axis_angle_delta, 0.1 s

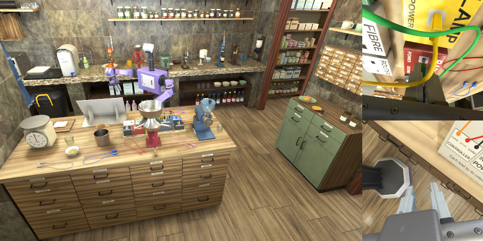R 473 -108 221, -4 46 -89, 100 8 0, 27. L 693 418 109, 39 -37 -84, 69 73 0, 8. Base. Camera 1796 1592 1128, -71 -47 -53, -56 83 1

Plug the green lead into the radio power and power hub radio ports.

right position: 0.0 0.0 0.0
left position: 0.0 0.0 -0.8; gripper: 0.0
base: 0.0 0.0 0.0
